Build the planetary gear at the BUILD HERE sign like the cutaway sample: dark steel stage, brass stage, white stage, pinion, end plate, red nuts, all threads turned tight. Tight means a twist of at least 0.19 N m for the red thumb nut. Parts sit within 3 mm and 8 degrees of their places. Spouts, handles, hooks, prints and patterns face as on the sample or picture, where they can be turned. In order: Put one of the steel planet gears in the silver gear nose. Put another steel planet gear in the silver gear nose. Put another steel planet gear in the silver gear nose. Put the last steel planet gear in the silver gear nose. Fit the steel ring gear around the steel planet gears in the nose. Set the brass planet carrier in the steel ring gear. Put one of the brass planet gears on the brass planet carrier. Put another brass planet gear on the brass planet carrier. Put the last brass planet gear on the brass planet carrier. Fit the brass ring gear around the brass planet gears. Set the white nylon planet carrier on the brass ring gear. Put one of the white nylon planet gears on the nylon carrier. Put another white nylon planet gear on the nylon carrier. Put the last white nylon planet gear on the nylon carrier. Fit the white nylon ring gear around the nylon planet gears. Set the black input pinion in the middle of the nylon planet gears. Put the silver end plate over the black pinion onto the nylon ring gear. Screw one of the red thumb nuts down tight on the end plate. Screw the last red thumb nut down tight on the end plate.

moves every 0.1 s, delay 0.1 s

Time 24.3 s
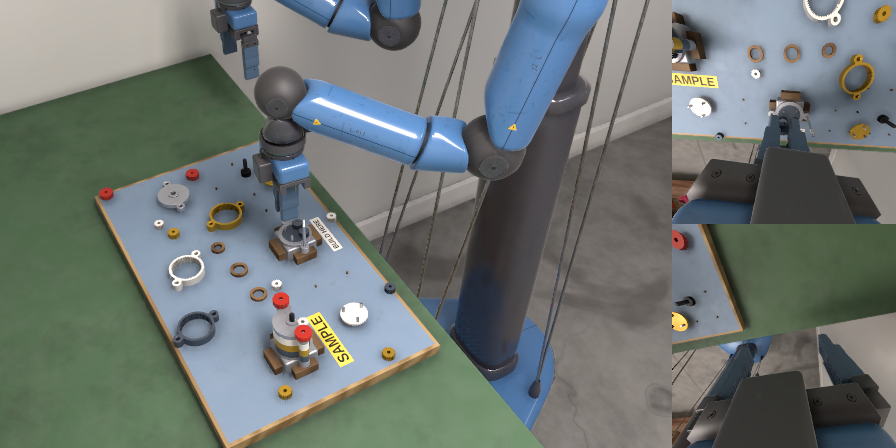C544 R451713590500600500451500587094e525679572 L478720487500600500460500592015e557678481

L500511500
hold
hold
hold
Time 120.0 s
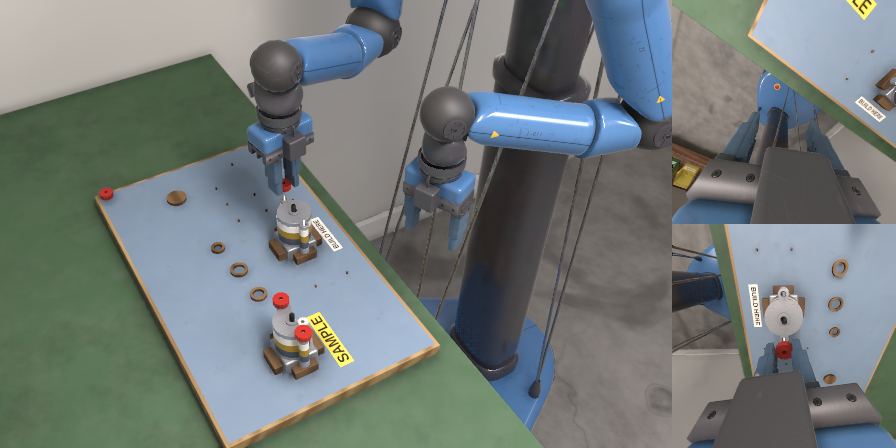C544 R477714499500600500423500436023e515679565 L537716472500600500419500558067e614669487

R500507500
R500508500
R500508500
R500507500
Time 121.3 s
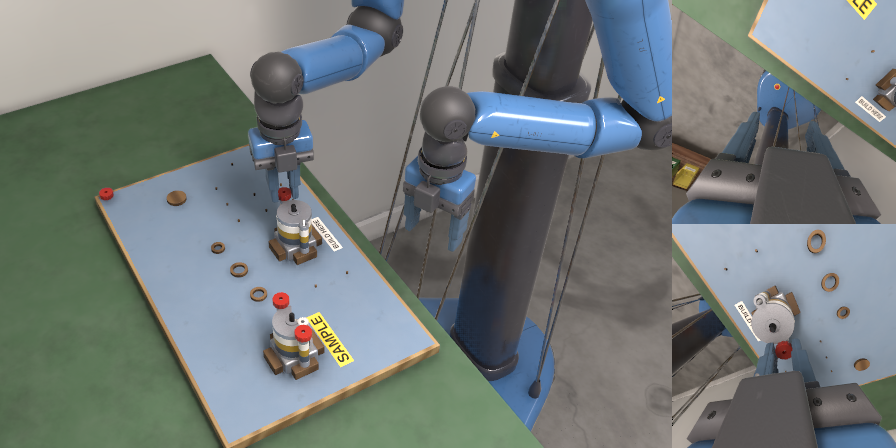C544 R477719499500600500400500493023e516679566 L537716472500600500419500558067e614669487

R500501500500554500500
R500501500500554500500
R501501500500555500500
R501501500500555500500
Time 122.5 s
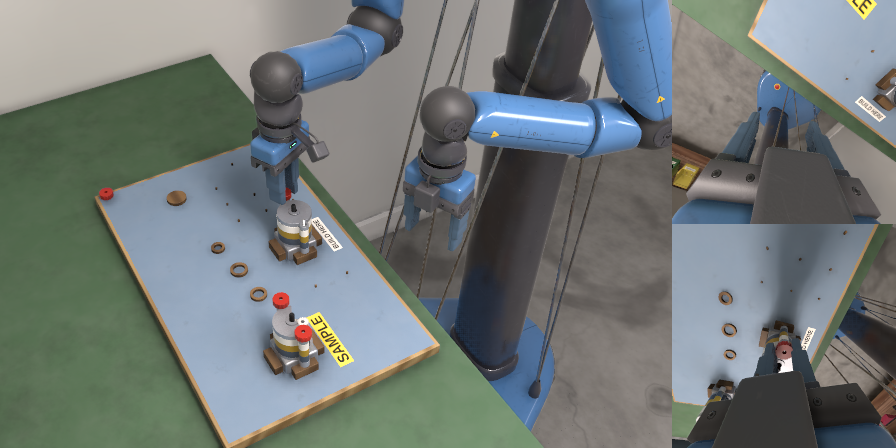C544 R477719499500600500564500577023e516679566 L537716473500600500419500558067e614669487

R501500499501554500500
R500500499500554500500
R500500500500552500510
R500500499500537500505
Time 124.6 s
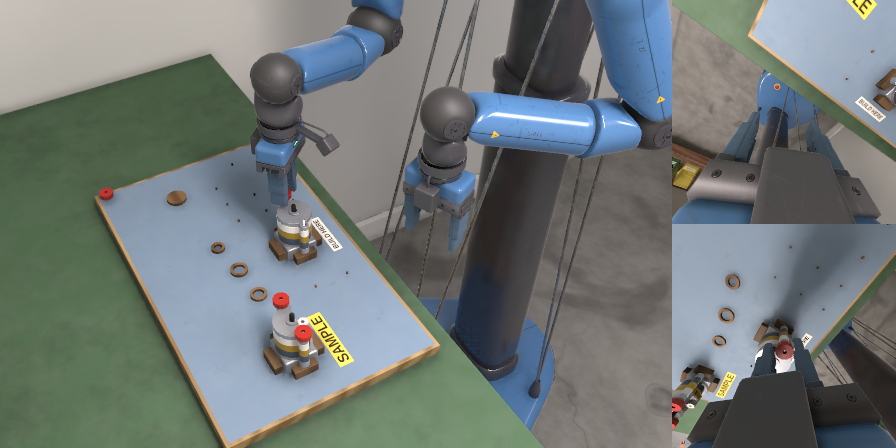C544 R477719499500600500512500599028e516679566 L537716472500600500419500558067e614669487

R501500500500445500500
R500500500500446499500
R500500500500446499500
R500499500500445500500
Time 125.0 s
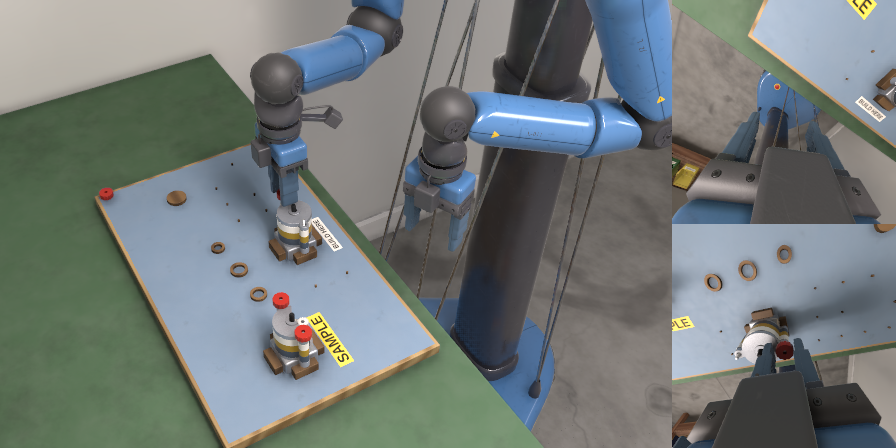C544 R477719499500600500443500582028e516679566 L537716472500600500419500558067e614669487

R500499500500445500500
R500500500500446500500
R500500500500446500500
R500500500500445500500
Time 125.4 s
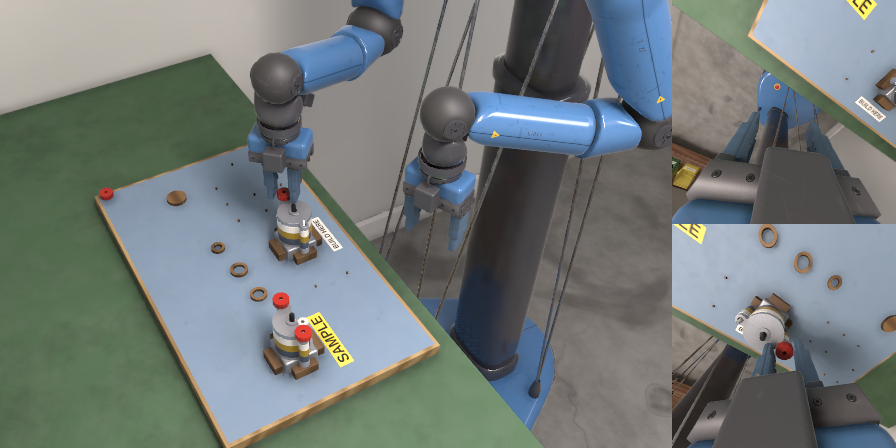C544 R477719499500600500401500514028e516679566 L537716472500600500419500558067e614669487

R500500500500445500500
R500500500500446499500
R500500500500446499500
R500499500500445500500
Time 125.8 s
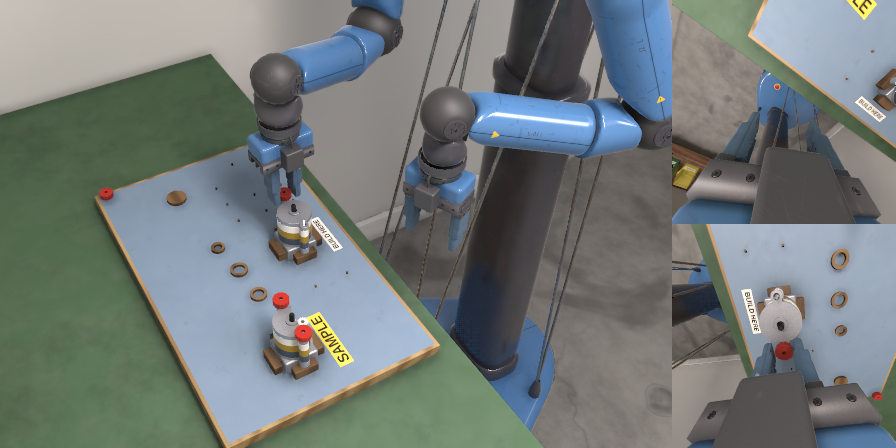C544 R477719499501600501423501437028e515679566 L537716472500600500419500558067e614669487

R500500501500445500500
R500500501500445500500
R500500500499446500500
R501499500499446500500
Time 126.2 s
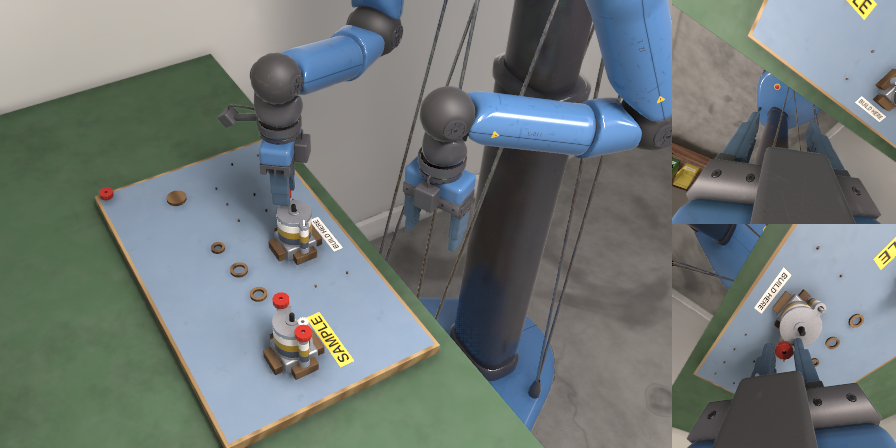C544 R477719499500600501495501400028e515679566 L537716472500600500419500558067e614669487

R500500500500445500500
R500500500500448500491
R500499500500463500500
R500499500500479500500
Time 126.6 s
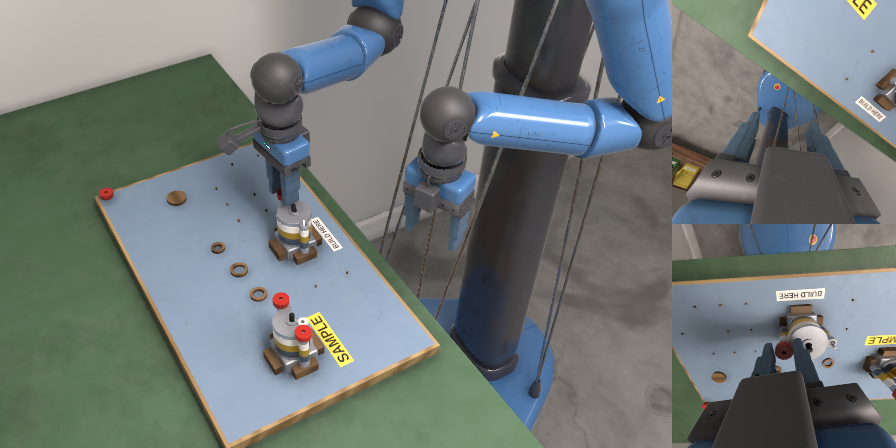C544 R477719499500600500566500425028e516679566 L537716472500600500419500558067e614669487

R500500500500491500500
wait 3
R500500500500500500493
R500500500500500500504
hold
hold
R500500500500523500500
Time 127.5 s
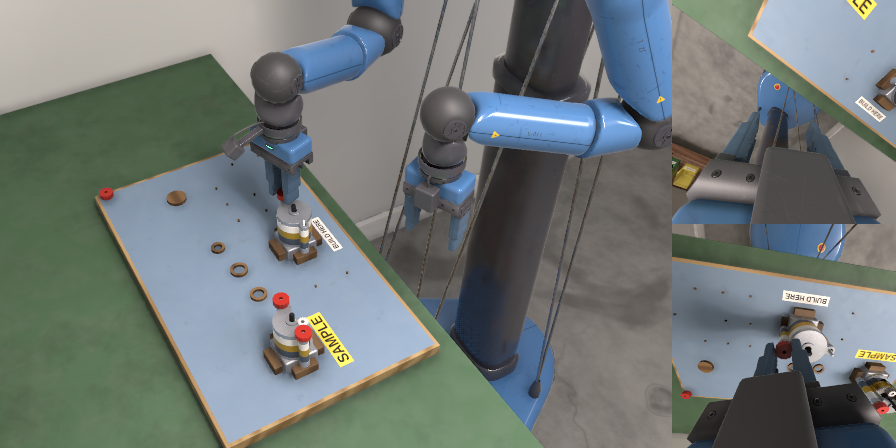C544 R477719499500600500575500434024e516679566 L537716472500600500419500558067e614669487

R500500500500546500500
R500500500500554500500
R500500500500554500500
R500500500500554500500
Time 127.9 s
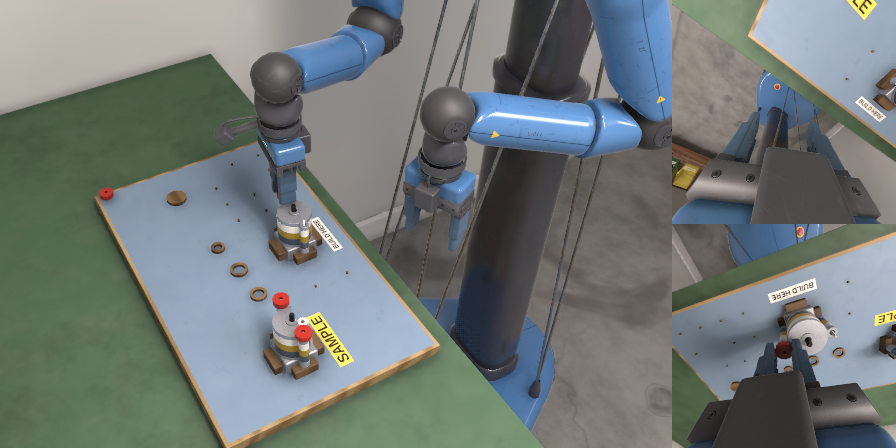C544 R477719499500600500520500402024e516679566 L537716472500600500419500558067e614669487

R500500500500555500500
R500500500500555500500
R500500500500555500500
R500500500501555500500
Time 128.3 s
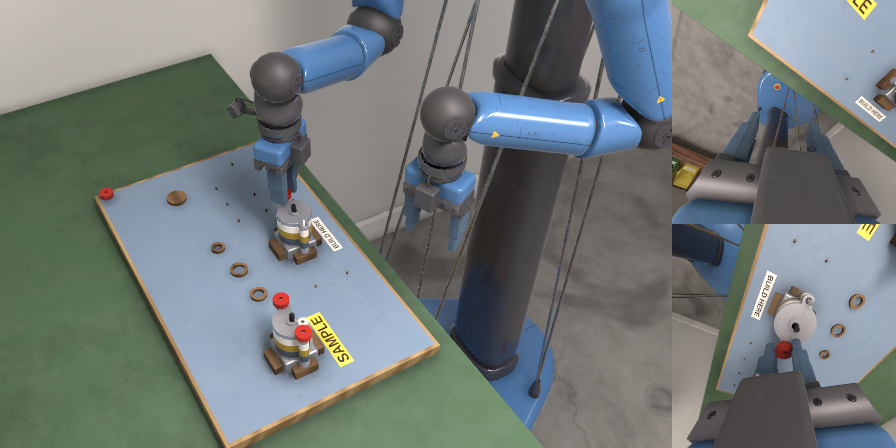C544 R477719499500600500450500413024e516679566 L537716472500600500419500558067e614669487

R500500500501555500500
R500500500500554500500
R500500500500555500500
R500500500500555500500
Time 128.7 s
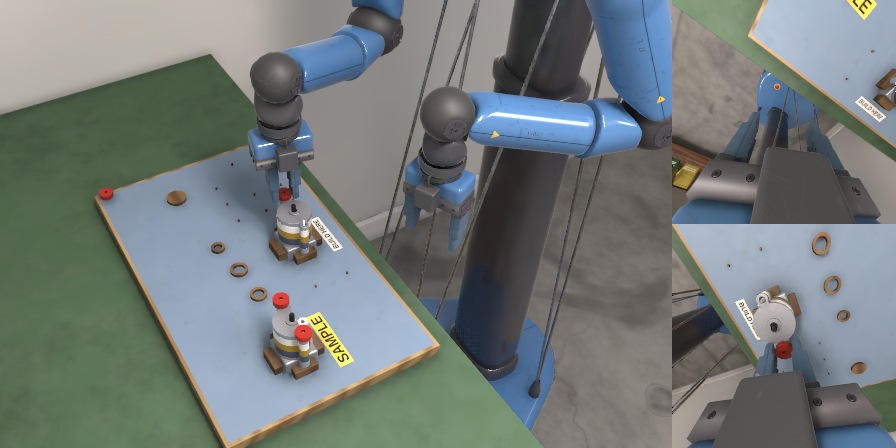C544 R477719499500600500402500478024e516679566 L537716472500600500419500558067e614669487

R500500500500555500500
R500500500501554500500
R500500500501554500500
R500500500500555500500
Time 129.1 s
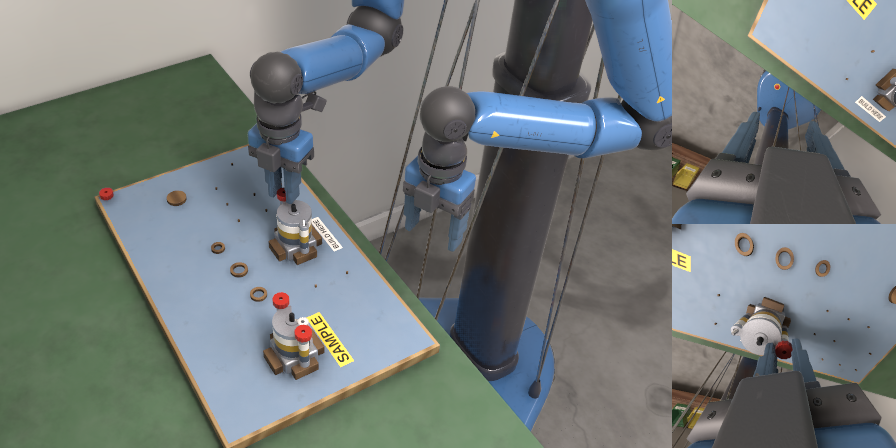C544 R477719499501600500424500565024e515679566 L537716472500600500419500558067e614669487

R500500500500555501500
R500500500501555501500
R500500500500555500500
R500500500500554500500
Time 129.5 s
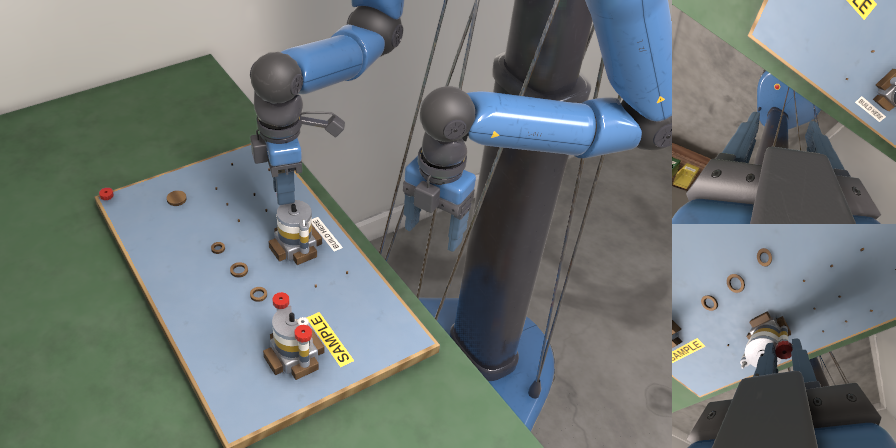C544 R477719499500600500486500599024e516679566 L537716472500600500419500558067e614669487

R500500500501554500500
R500500500501555500500
R500500500501555500500
R500499500501555500500
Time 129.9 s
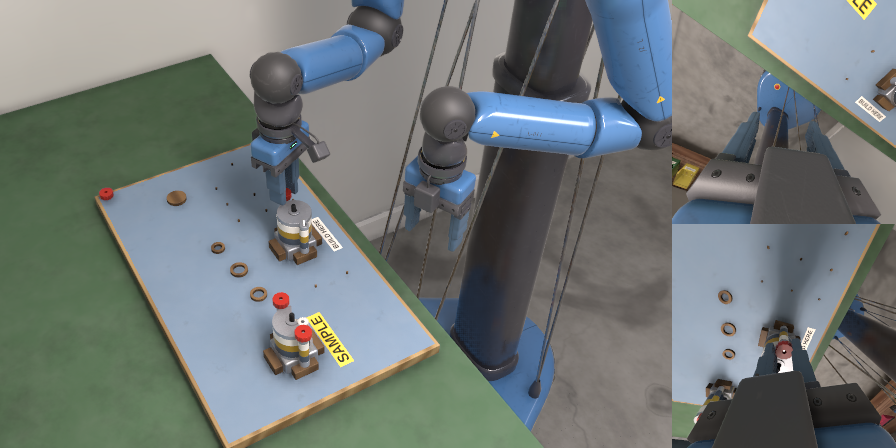C544 R477719499500600500571500570024e516679566 L537716472500600500419500558067e614669487

R500499500501554500500
R500499500500554500500
R500499500500552501510
R500499500500538500504
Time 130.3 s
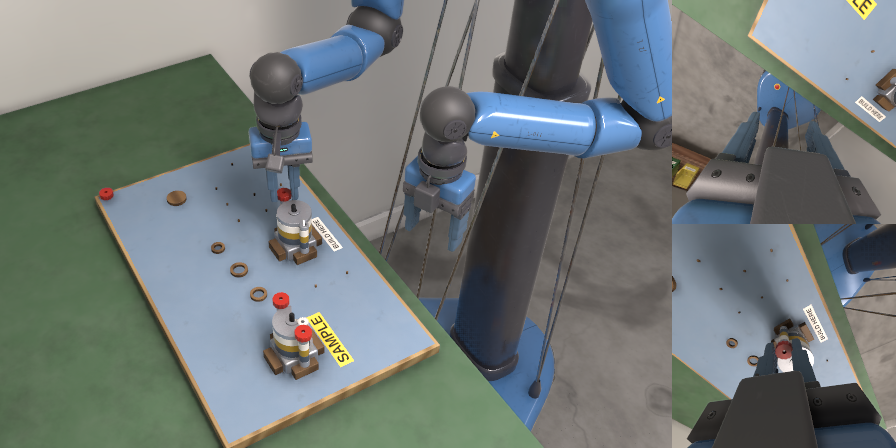C544 R477719499500600500600500506024e516679566 L537716472500600500419500558067e614669487

R500499500500521500500
R500500500500509500500
hold
hold
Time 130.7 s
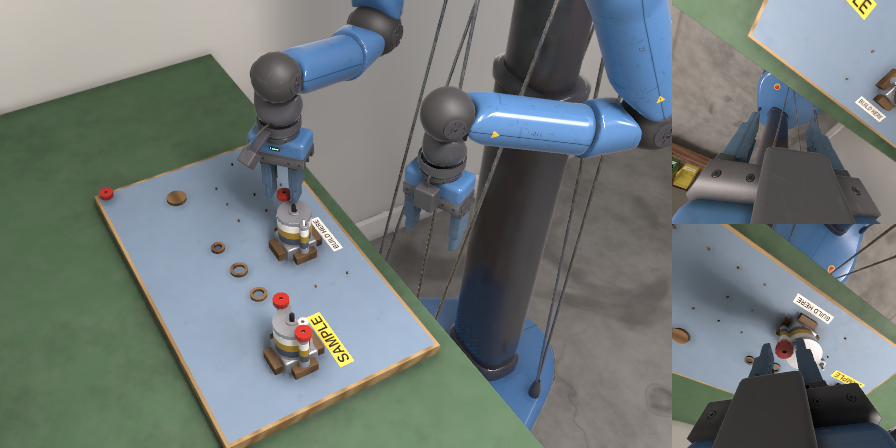C544 R477719499500600500595500468028e516679566 L537716472500600500419500558067e614669487

hold
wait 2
R500499501500477500500
R500499501500454500500
R500500500500446500500
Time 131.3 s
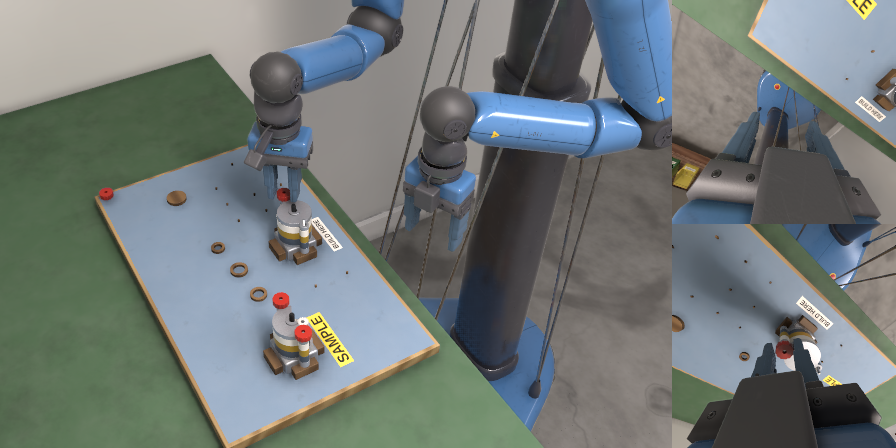C544 R477719499500600500600500501028e516679566 L537716472500600500419500558067e614669487

R500500500500446500500
R500500500500445500500
R500500500500445500500
R500500500500446500500
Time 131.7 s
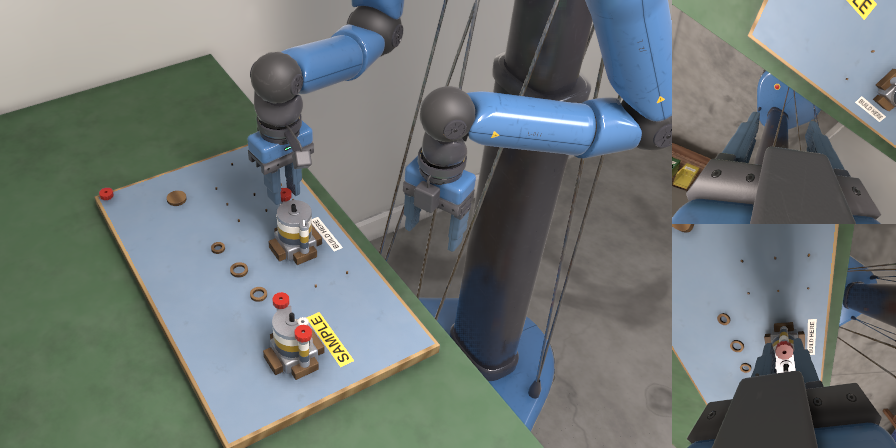C544 R477719499500600500567500574028e516679566 L537716472500600500419500558067e614669487

R500500500500446500500
R500499500500446499500
R500499500500445499500
R500500500500445500500
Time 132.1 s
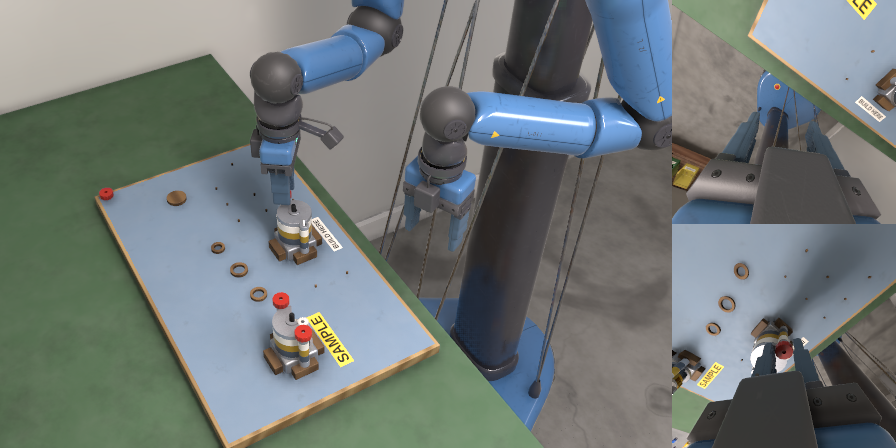C544 R476719499500600500501500600028e516679566 L537716472500600500419500558067e614669487

R500500500500446500500
R500500500500445500500
R500500500500445500500
R500500500500445500500
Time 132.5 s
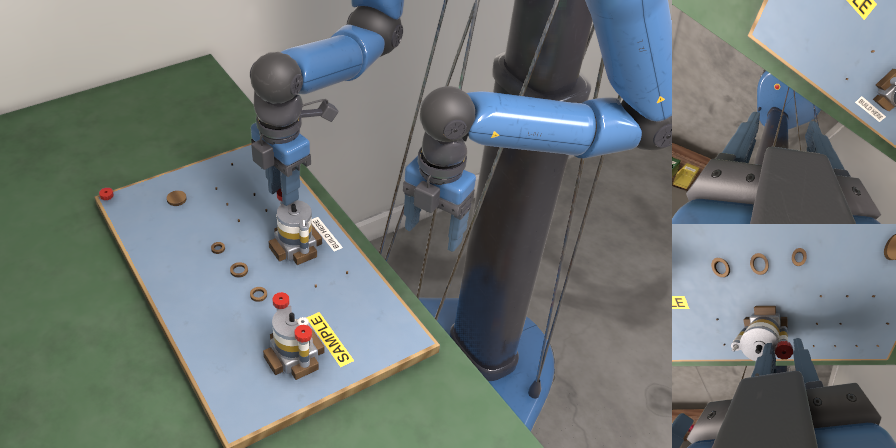C544 R476719499500600500420500561028e516679566 L537716472500600500419500558067e614669487

R500500500500446500500
R500500500500446499500
R500499500500445499500
R500499500500445500500
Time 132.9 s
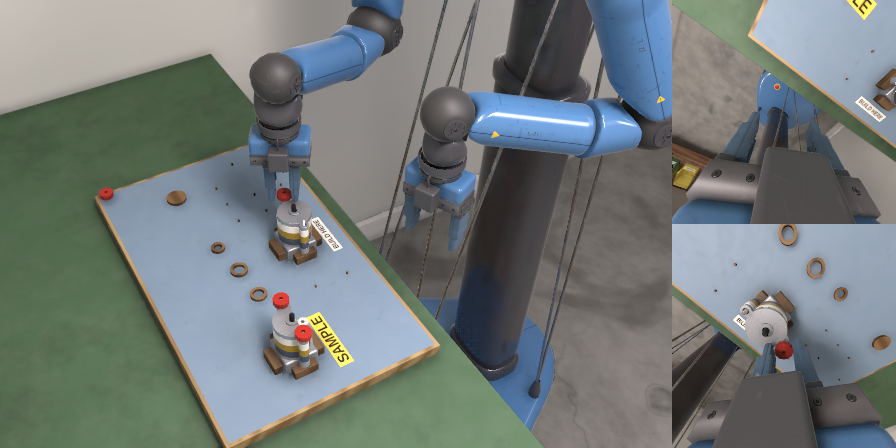C544 R476719499501600500400501493028e516679566 L537716472500600500419500558067e614669487

R500500500500446500500
R501500500500446500500
R500500500500445500500
R500500500500445500500
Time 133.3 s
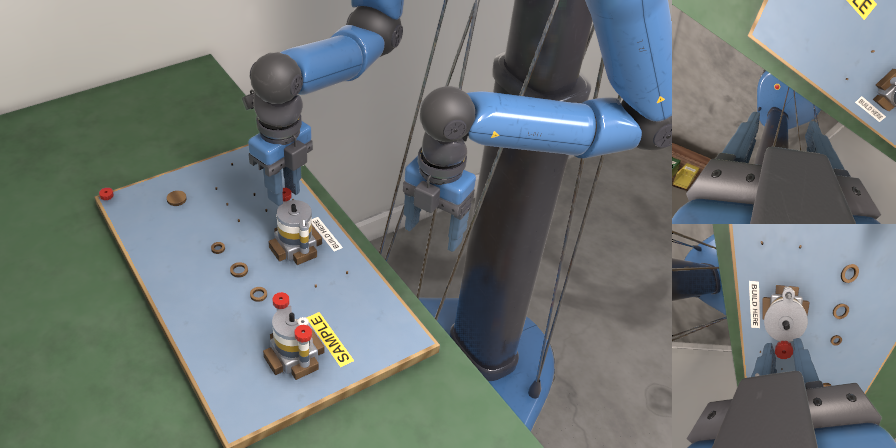C544 R477719499500600501437501422028e515679566 L537716472500600500419500558067e614669487

R500500500500446500500
R500499500499445499500
R500499500500445499500
R500500500500446500500
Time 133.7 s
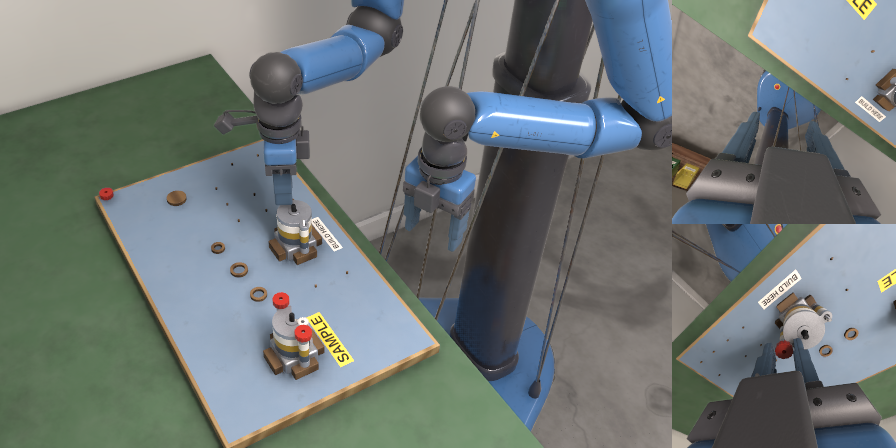C544 R476719499501600500515500401028e516679566 L537716472500600500419500558067e614669487

R500500500500448500491
R500500501500463500500
R500500500500479500500
R500501500500491500500
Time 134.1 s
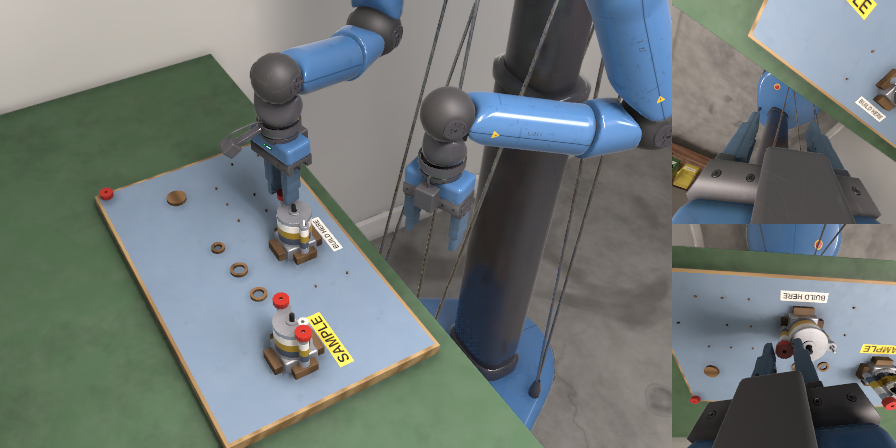C544 R477719499500600501573501432024e515679566 L537716472500600500419500558067e614669487

hold
hold
R500500500499500500494
hold
hold
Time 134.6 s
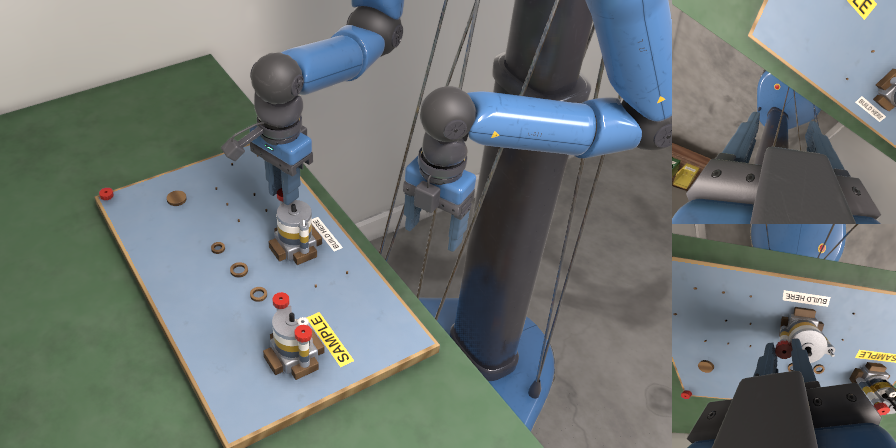C544 R477719499500600501575501434024e516679566 L537716472500600500419500558067e614669487

R500500500500523499500
R500500500500546500500
R500500500500554500500
R500500500500555500500
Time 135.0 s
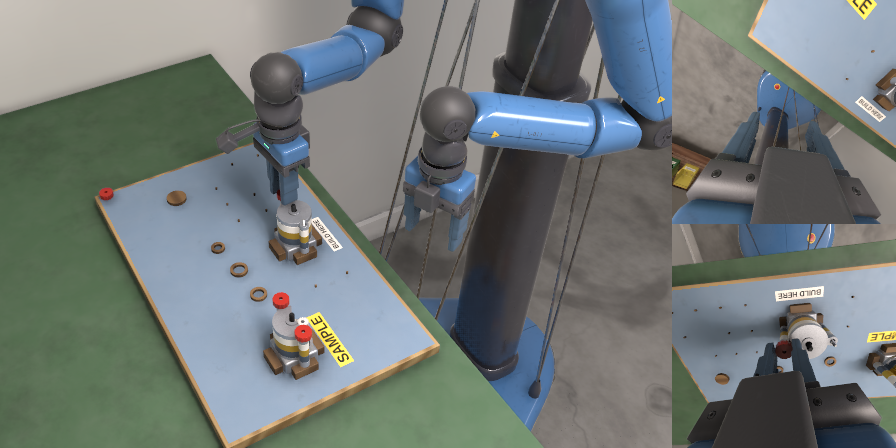C544 R477719499500600500539500408024e516679566 L537716472500600500419500558067e614669487

R500500500500555500500
R500500500500555500500
R500500500500555500500
R500500500500554500500
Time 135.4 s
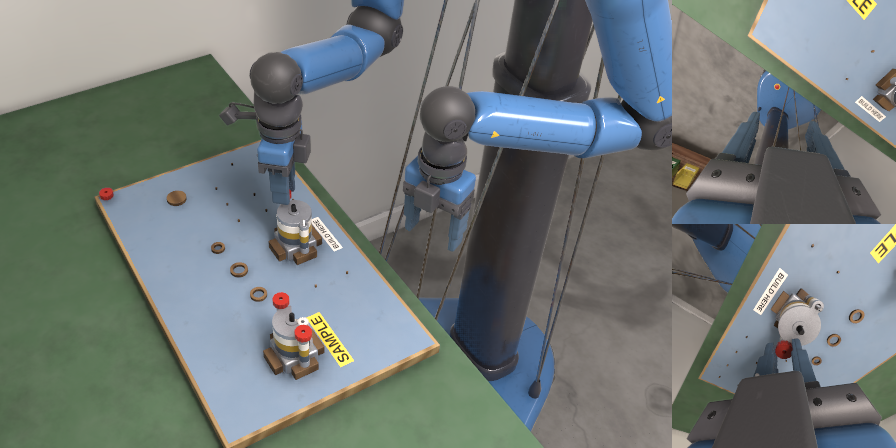C544 R477719499500600500468500405024e516679566 L537716472500600500419500558067e614669487

R500500500500554501500
R500500500500555501500
R500500500500555500500
R500500500500554500500
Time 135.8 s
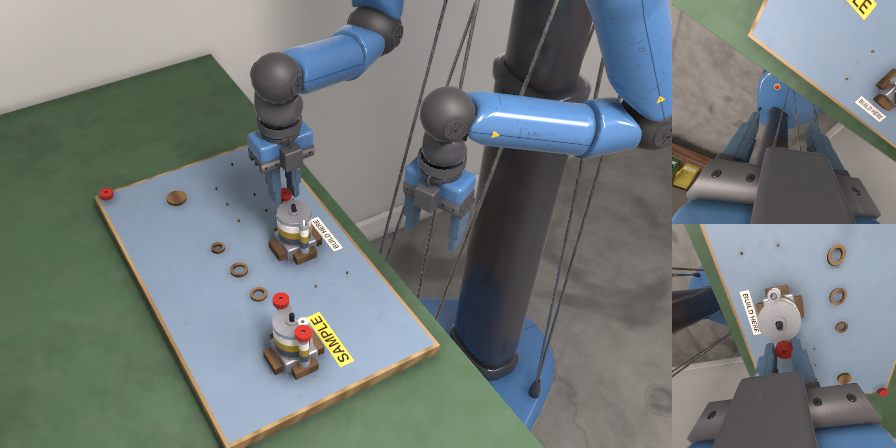C544 R477719499500600500405500468024e516679566 L537716472500600500419500558067e614669487

R500500500500554500500
R500500500500555500500
R500500500500555500500
R500500500500555500500
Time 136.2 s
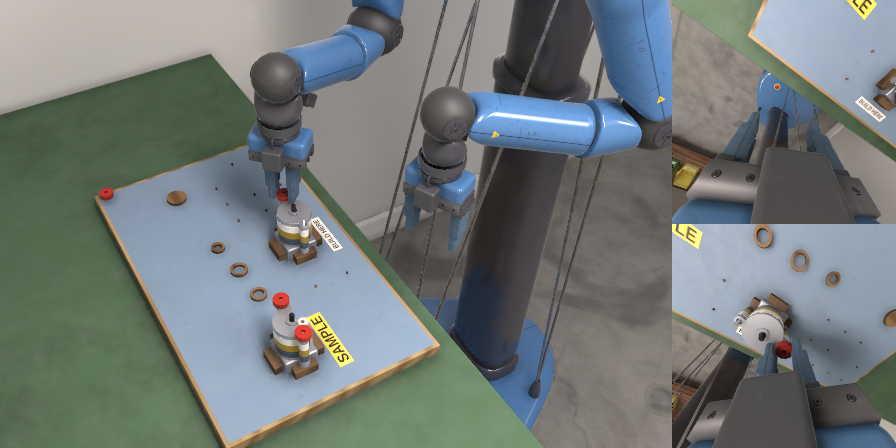C544 R477719499500600500408500539024e516679566 L537716472500600500419500558067e614669487

R500500500501555500500
R500500500501555500500
R499500500500555501500
R499500500500554501500
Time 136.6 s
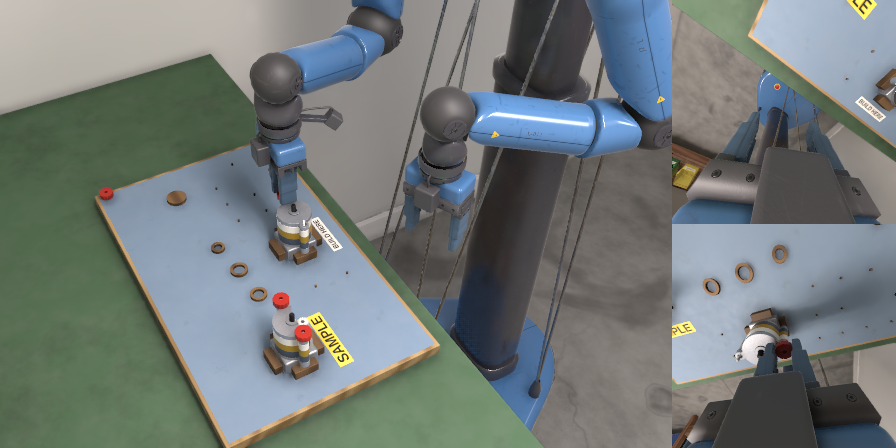C544 R477719499501600500476500597024e516679566 L537716472500600500419500558067e614669487

R500500500501554500500
R500500500501555500500
R500500500500555500500
R500500500501555501500
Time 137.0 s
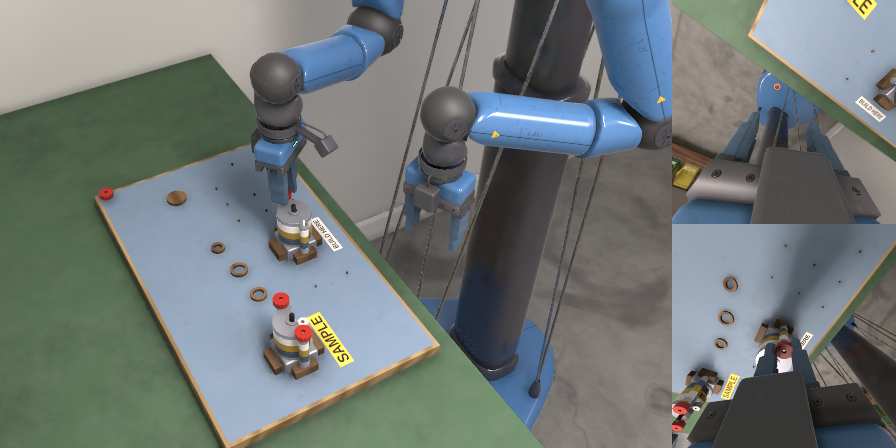C544 R477719499500600500555500583024e516679566 L537716472500600500419500558067e614669487

R500500500501555500500
R500500501500554500500
R500500501500554500500
R500500500500552500510
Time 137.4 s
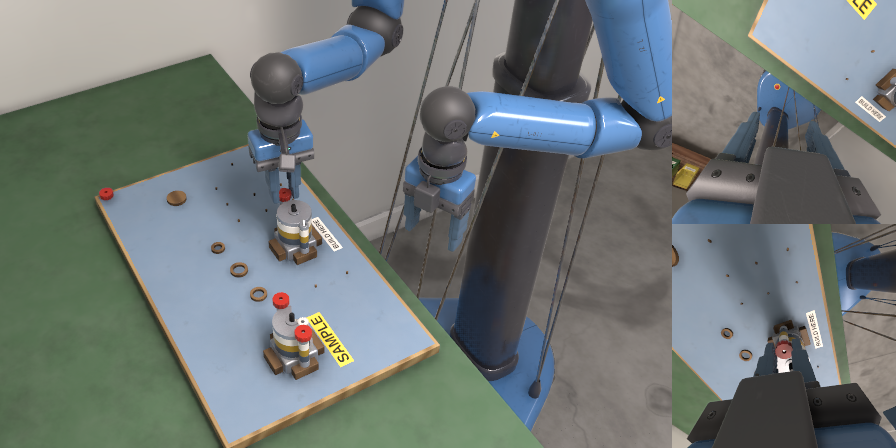C544 R477719499500600500599500516024e516679566 L537716472500600500419500558067e614669487

R500500500500538500505
R500500500500521500500
R500500500501509500500
hold
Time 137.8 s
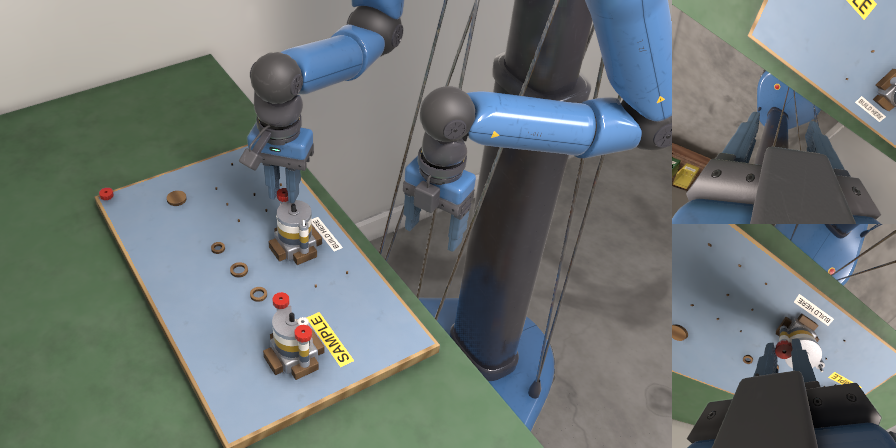C544 R477719499500600500595500470024e516679566 L537716472500600500419500558067e614669487

hold
hold
hold
hold
R500499500499477500500
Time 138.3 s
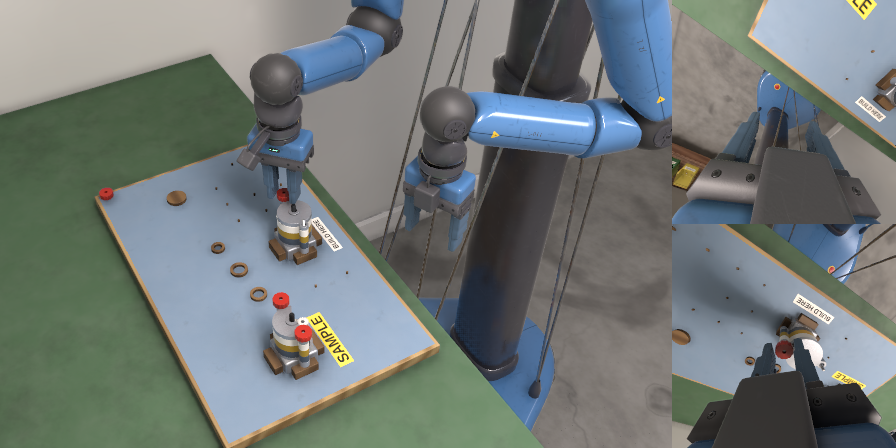C544 R477719499500600501595500468029e515679566 L537716472500600500419500558067e614669487

R500499500499454500500
R500500501500446500500
R500500500500445500500
R500500500500445500500
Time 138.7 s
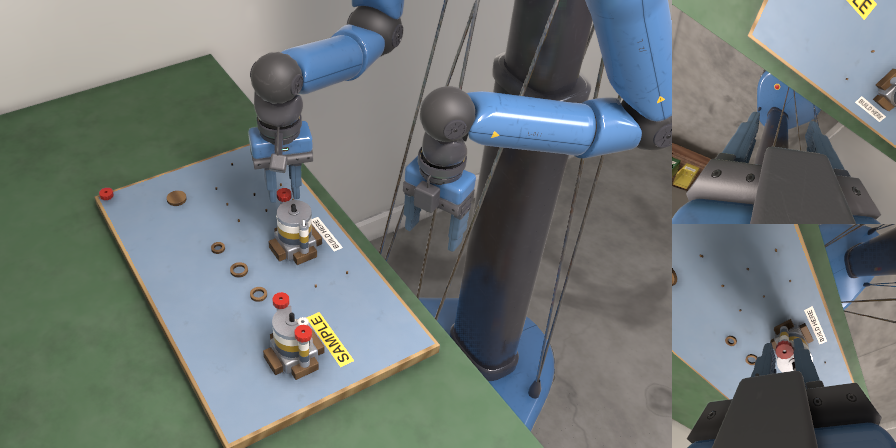C544 R477719499500600500595500532029e516679566 L537716472500600500419500558067e614669487

R500500500500446500500
R500500500500446500500
R500500500500445499500
R500500500500445499500
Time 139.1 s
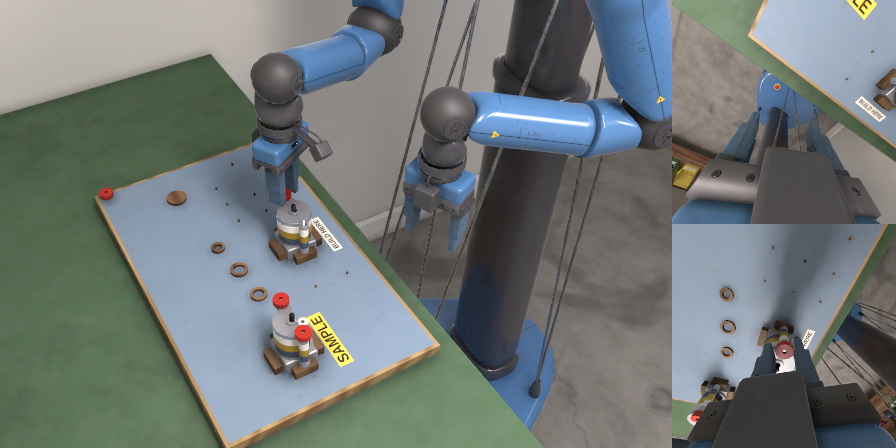C544 R477719499500600500532500595029e516679566 L537716472500600500419500558067e614669487

R500500500500446500500
R500500500500446500500
R500499500500445500500
R500499500500445500500
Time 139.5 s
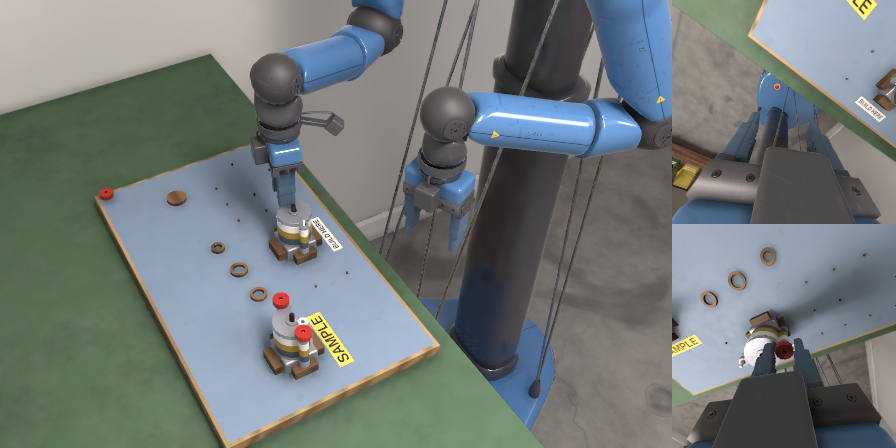C544 R476719499500600500452500588029e516679566 L537716472500600500419500558067e614669487

R500500500500445500500
R500500500500445500500
R500500500500446500500
R500500500500446499500
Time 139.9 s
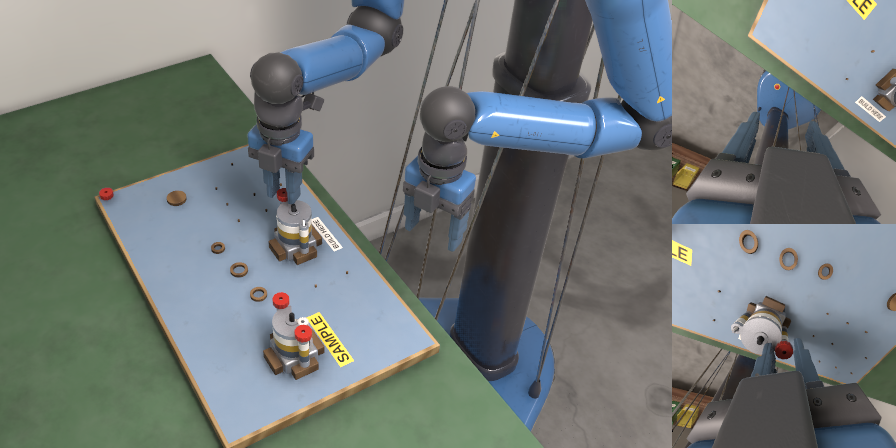C544 R476719499500600500406500534029e516679566 L537716472500600500419500558067e614669487

R500500500500445499500
R500499500500445500500
R500499500500445500500
R501500500500446500500
